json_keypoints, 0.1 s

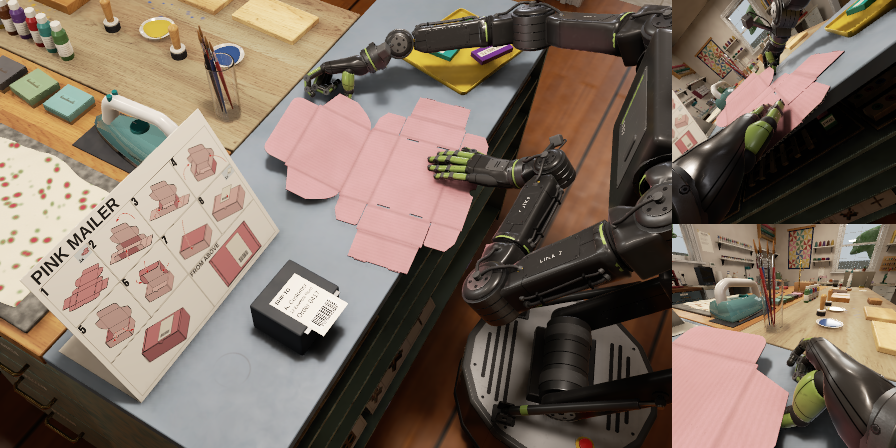R 712 -192 871, 24 62 -74, 97 -8 25, 29, tips 15 17 107, 16 77 108, 6 44 74, -10 40 66, -21 39 60. L 338 -74 821, 27 -7 -96, -93 25 -28, 29, tips 55 -104 74, 27 -143 98, 4 -153 102, -18 -144 99, -40 -123 85. Base. Camera 341 941 1955, 18 -59 -79, -96 -28 -1
{"right": {"points": [682.2, -266.5, 960.3, 688.1, -189.9, 865.0, 735.1, -194.1, 877.0], "thumb": [15.1, 16.7, 106.9], "index": [16.3, 77.1, 107.5], "middle": [6.1, 43.6, 74.1], "ring": [-9.8, 40.1, 66.3], "little": [-21.5, 39.0, 59.6]}, "left": {"points": [306.0, -66.0, 936.5, 315.6, -68.3, 814.4, 361.2, -80.5, 828.1], "thumb": [55.3, -103.8, 74.1], "index": [26.7, -142.6, 97.6], "middle": [4.2, -153.4, 101.9], "ring": [-17.7, -143.7, 99.2], "little": [-39.8, -122.5, 85.4]}, "base": [0.0, 0.0, 0.000]}

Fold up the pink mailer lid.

{"right": {"points": [671.9, -253.6, 962.2, 676.3, -167.3, 875.6, 723.1, -171.0, 887.8], "thumb": [15.6, 16.5, 106.9], "middle": [6.1, 43.6, 74.2], "ring": [-9.9, 40.1, 66.4], "little": [-21.2, 39.0, 60.0]}, "left": {"points": [312.7, -66.4, 924.2, 318.9, -67.4, 803.2, 351.3, -76.3, 809.8], "index": [27.7, -139.6, 100.6], "middle": [5.1, -133.9, 118.3], "ring": [-16.7, -140.7, 102.2], "little": [-39.8, -122.7, 85.3]}, "base": [-0.1, 0.0, 0.000]}
